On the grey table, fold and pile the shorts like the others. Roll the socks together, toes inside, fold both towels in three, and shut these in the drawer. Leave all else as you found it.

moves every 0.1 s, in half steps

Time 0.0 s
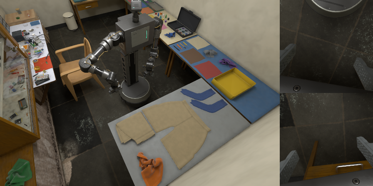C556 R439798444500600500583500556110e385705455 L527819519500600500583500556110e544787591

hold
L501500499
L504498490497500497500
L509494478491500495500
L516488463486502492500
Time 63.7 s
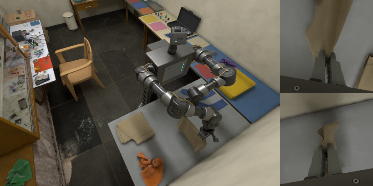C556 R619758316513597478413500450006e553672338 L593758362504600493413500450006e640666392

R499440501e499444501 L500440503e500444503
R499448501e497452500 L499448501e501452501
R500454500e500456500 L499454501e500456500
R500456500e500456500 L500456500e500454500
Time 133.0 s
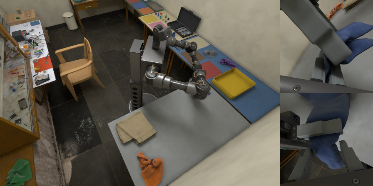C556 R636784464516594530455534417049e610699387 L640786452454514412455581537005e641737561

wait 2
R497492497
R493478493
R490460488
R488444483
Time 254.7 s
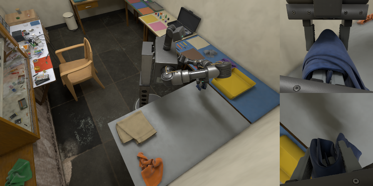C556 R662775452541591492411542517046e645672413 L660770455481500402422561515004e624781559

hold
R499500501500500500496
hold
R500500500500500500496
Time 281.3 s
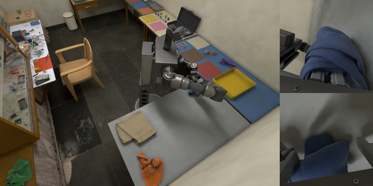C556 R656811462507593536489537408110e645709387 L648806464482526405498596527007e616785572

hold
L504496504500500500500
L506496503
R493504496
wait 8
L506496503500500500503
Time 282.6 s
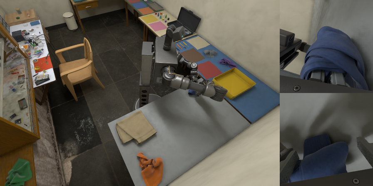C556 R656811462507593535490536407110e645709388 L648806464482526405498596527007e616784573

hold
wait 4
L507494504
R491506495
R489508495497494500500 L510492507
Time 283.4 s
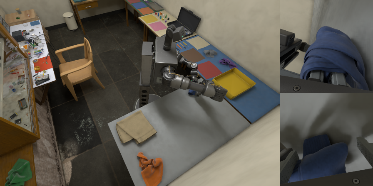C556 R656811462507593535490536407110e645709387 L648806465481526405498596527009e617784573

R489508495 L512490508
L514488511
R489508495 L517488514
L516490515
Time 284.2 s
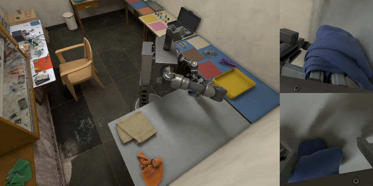C556 R656811462507593535490536407110e645709387 L649804468481527406499596527009e617783575

L513494515
L512494514
hold
hold
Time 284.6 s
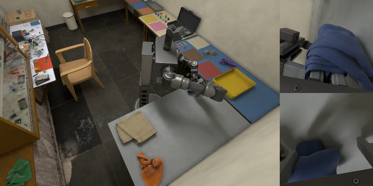C556 R656811462507593535490536407110e645709387 L649804470481527406499596527009e617783577

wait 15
R490506493
R493504493497492500500
R496504493
R496504493497492500500
R496504493
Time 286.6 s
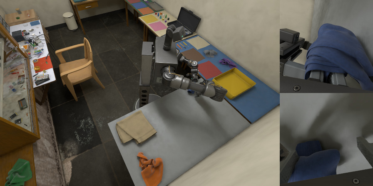C556 R656811462506593535491536407110e645709387 L650804470481527406499596527009e617783577

hold
R493504496499494499500
R493504496
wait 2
L500500500500500500500
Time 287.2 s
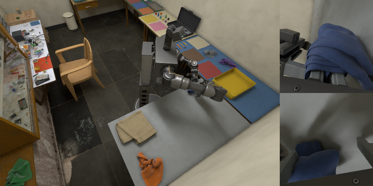C556 R657811462506593535492536407110e645709387 L650804470481527405499596527009e617783577

hold
hold
hold
L500500500500500500500
hold
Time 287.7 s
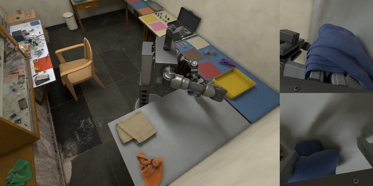C556 R656811461506593535493536407110e645709387 L649804470480527406499596527009e617783576

hold
hold
hold
L501498501500500500515
hold
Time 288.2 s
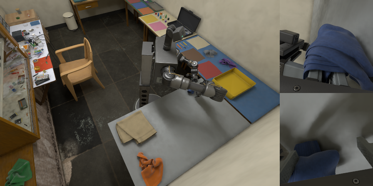C556 R656811461506593535493536407110e645709387 L649805470480527406499596528020e617783576

hold
hold
hold
hold
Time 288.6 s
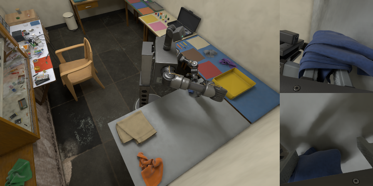C556 R656811461506593535493536407110e645709387 L649805470480527406499596528023e617783576

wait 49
L503498500500498500494
hold
hold
hold
L503500500500500500494
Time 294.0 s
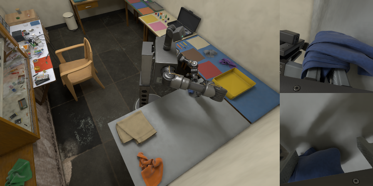C556 R656811461506594535493535407110e645709387 L649804469480527406499596528011e617783576

hold
L501500501
hold
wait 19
R503498497500500500500
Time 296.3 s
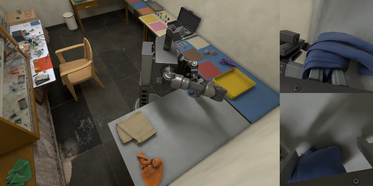C556 R656812461506594535493535407110e645709387 L649804470480527406499596528011e617783576

R510494495
R513484498503502500500
R510474501
R506466503503500500500
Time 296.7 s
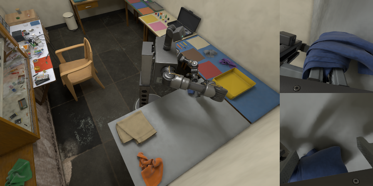C556 R658810461506593536492536407110e645707386 L649804470480527406499596528011e618782577

R503462503504500498500
R503464503
R503468506503500500500 L500500500
R502476513503500500500
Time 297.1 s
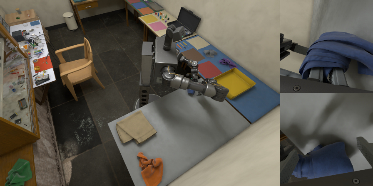C556 R659802462507592538492538408110e644703384 L649804470480527406499596528010e618782577

R501482520
R495488528
R494490536501500499500
R493494534e509496522
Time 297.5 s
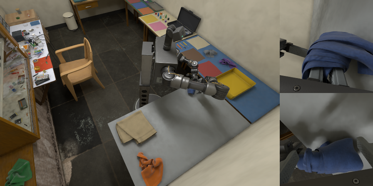C556 R658799467507592539492539408110e645702387 L649804470480527406499596528010e618782577

R494498527503500500500e508498521
R498500514
hold
R500500500
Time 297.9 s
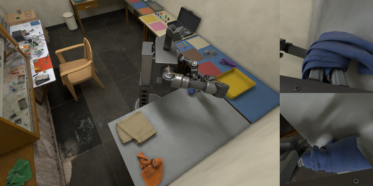C556 R657799470507591540492540409110e646701390 L649804470480527406499596528010e618783577

hold
hold
R494500500 L503500503499496501500
R490502502499502501500 L507500504
R482506502500504503500 L504502504497496500500
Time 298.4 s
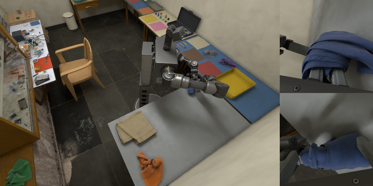C556 R656799471507592540491540409110e646702390 L650804470482526405498596527010e617783577

R477508504500506503500 L499504504
R475508504501506501500 L494508503
R476508505501506501500 L494506500
R475508504500506503500 L493508502
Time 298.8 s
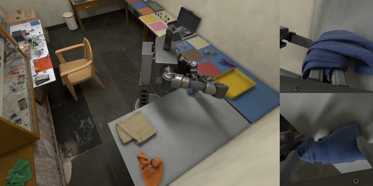C556 R651801471507591540487541410110e646704390 L649806471482526405498596526010e616784577

R476508505500506503500 L493508502
R479506505 L494506500
R483506503501504501500 L494504500
L497502500
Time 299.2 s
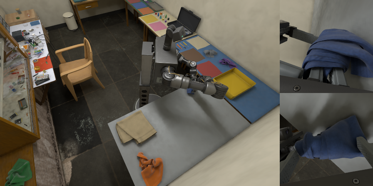C556 R647802472507591540483541410110e647706391 L648807471482526405498596526010e614784578

hold
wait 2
R500502500
R500504500
R500506503
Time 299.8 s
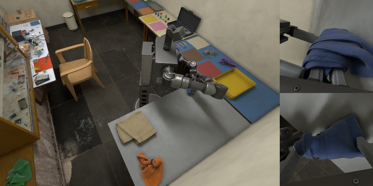C556 R647802472508591540483541410110e647706391 L648807471482526405498596526010e614784578

R500508503
R500508503
R500508500
R500508500
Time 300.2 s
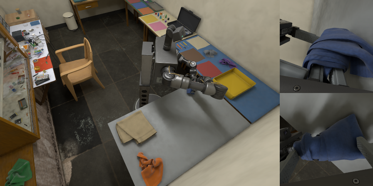C556 R647803473508591541483541410110e647708391 L648807471482526405498596526010e614784578

R499498499 L500500500
hold
hold
hold
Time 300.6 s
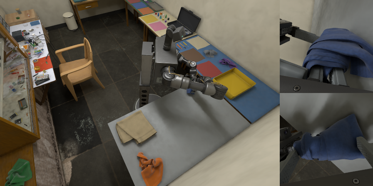C556 R647803472508591540483541410110e647707391 L648807471482525405498597526010e614784578

L500500500
hold
hold
R501498499
R504496501
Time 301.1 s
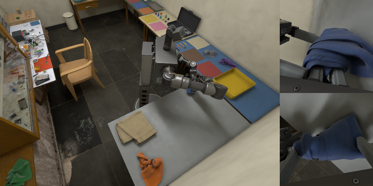C556 R647803472507591540483541410110e647707391 L648807471482526405498596526010e614784578

R506494505
R507496507
hold
hold
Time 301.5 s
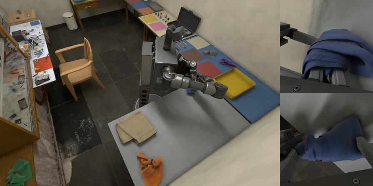C556 R649802473508591540483541410110e647707392 L648807471482526405498596526010e614784578

hold
R499500501
R499502501
R500504503
hold
R499504501
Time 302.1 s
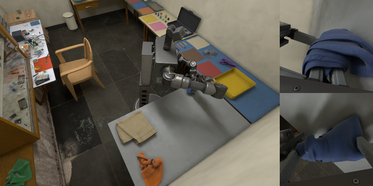C556 R649803474508591540483541410110e647707392 L648807471482526405498596526010e614784578

R499504501
R500506500
R501506501
R501506501
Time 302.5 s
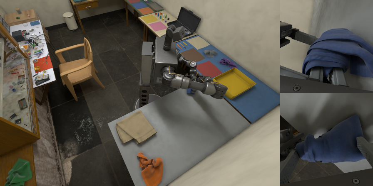C556 R649804474507591541483541410110e647708392 L648807471482526405498596526010e614784578

R501506501497500500500
R500500500500500500500 L500500500
hold
hold
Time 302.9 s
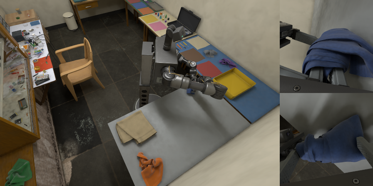C556 R649804474507591541483542411110e647708392 L648808471482525405498597526010e614784578

R500500500497500500500
R500500500
R500500500
hold
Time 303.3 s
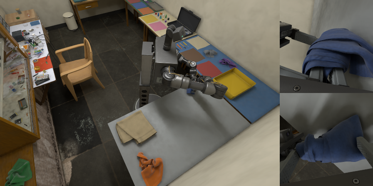C556 R649804474507591540483541410110e647708393 L648808471482525405498596526010e614784578

hold
hold
R500502500
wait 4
R500502500
hold
hold
L500498503
L500496506
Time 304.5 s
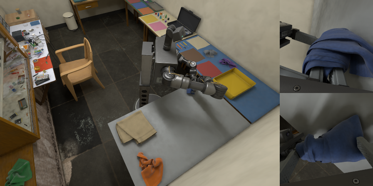C556 R649804474507591540483541410110e647708392 L648808471482525405498597526010e614784578

L502496507
L502496507
L502496510
L503496511
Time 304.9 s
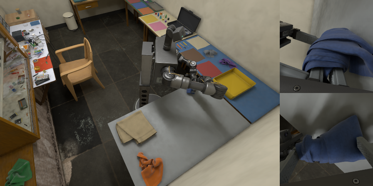C556 R649804474507591541483542411110e647708392 L648807473482525405498597526010e614784579

L503496514
L503494514
L502494513
L502494513
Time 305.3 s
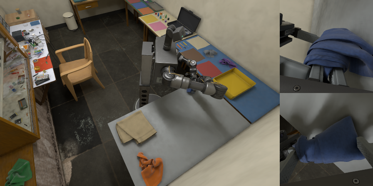C556 R649804474507591541483541411110e647708392 L649806475483526405498596526010e614783581

L502496513
L502496513
L502496513
L503494514
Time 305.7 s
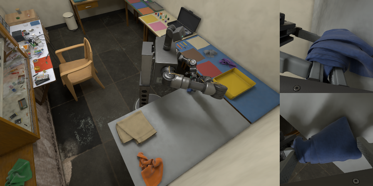C556 R649804474507591541483541411110e647708392 L649806478482526405498596526010e614783582

L503494514
L503494511
L502496507
hold
hold
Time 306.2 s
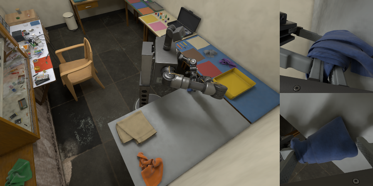C556 R649804474507591541483542411110e647708392 L650805479482526405498596526010e614782584

hold
L502498507
L503496511
L503494514
L503494514
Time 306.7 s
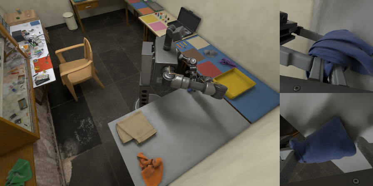C556 R649804474507591541483542411110e647708392 L650805480482526405498596527010e614782585

L503494514
R498502496 L503496514
L502496513
R499502499 L502496513
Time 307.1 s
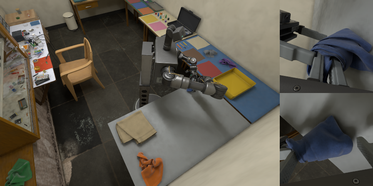C556 R649804474507591540483541410110e647708392 L651804483483526405498596526010e614781587

L502496513
L502496513
hold
R501500501
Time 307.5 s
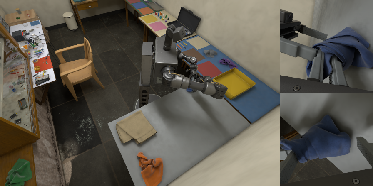C556 R649804474507591540483541410110e647708393 L651803485483526405498596526010e614780588

R501502501
hold
hold
hold
R500492500
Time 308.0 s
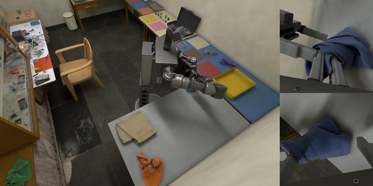C556 R649805474507591540483541410110e647709393 L651803485482526405498596526010e614780588

R500486500497500500500
R503478503494500500500
R504474507493500502500
R509472511494500500500
